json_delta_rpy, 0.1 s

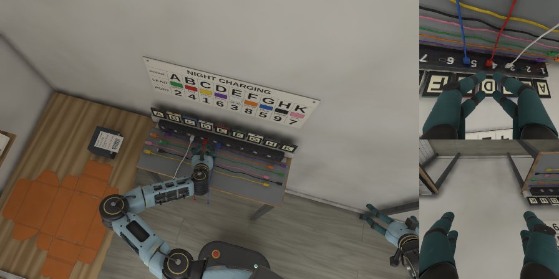R 390 -349 1229, 57 0 -82, 0 100 0, 112, tips 19 -66 131, 19 66 131, -19 66 131, -19 -66 131. L 525 293 964, 76 17 -63, -22 97 -1, 10, tips 18 13 131, 19 -13 131, -19 -14 131, -19 13 131. Base. Camera 150 156 2227, 32 9 -94, 27 -96 0

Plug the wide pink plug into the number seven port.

{"left": {"position": {"x": 0.0, "y": 11.1, "z": -0.6}, "rotation": {"roll": -0.5, "pitch": 0.3, "yaw": 4.0}, "grip": 0.03, "thumb": {"thumb_x": 0.0, "thumb_y": 0.2, "thumb_z": -1.0}, "index": {"index_x": 0.0, "index_y": 2.3, "index_z": -2.0}, "middle": {"middle_x": 0.0, "middle_y": 1.5, "middle_z": -2.0}, "ring": {"ring_x": 0.0, "ring_y": -0.5, "ring_z": -2.0}}}
